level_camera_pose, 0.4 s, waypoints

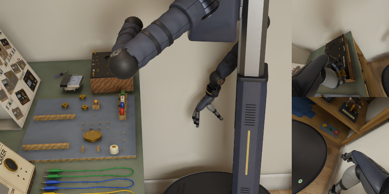R 259 1125 2025, 33 94 -4, -93 33 12, 96, tips 15 -12 123, 21 106 124, 4 106 125, -13 107 122, -28 104 102. L -92 730 1785, 0 100 0, 38 0 -93, 17, tips 15 -31 124, 24 -62 125, 7 -64 125, -10 -43 56, -22 -41 51. Base. Camera 1658, -2 44 90, 100 4 0
R565781756533594496407533512096t500500500i500500500m500500500r500500500l500500500 L477683696500600500538500407017t500500500i500500500m500500500r500500500l500500500 B500500500

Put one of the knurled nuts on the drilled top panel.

L477685696500600500538500407001t501484496i498508498m499509496l501500500
